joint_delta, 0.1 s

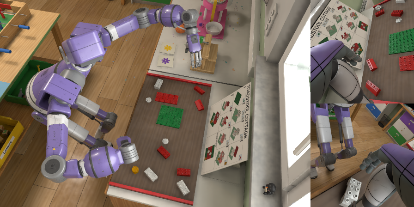R joints 94 74 -59 108 120 -93 -86, 384 -276 78, -1 0 -100, -51 86 1, 75, tips 15 2 125, 24 92 126, 6 92 125, -10 40 66. L joints 126 54 -69 73 108 -83 -39, 599 277 220, 0 0 -100, -50 86 0, 96, tips 15 12 123, 21 -106 124, 4 -106 125, -13 -107 122. Torso joints 292. Base. Camera 664 -801 1290, -13 56 -81, 97 24 0

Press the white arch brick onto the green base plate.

R488488493496481505479501t500499500i500500500r500500500 B500500500
